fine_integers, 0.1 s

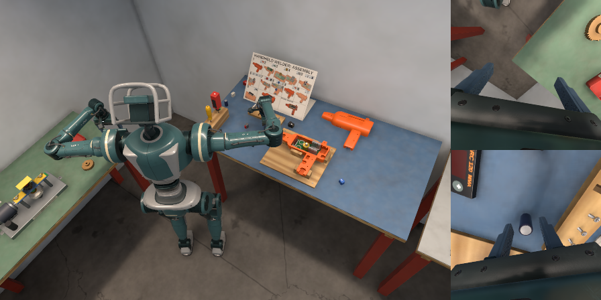R 389 -498 41, 0 0 -100, 100 9 0, 47. L 299 386 154, 1 0 -100, 1 100 0, 110. Base. Camera -830 -514 1471, 59 14 -80, 7 -99 -12
38885,-49782,4141,21160,23201,6,4689,29926,38642,15409,140,31321,-17,11000,0,0,0

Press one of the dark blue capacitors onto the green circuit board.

38888,-49813,4153,21181,23221,-35,4689,29927,38643,15407,141,31322,-17,11000,1,-5,0
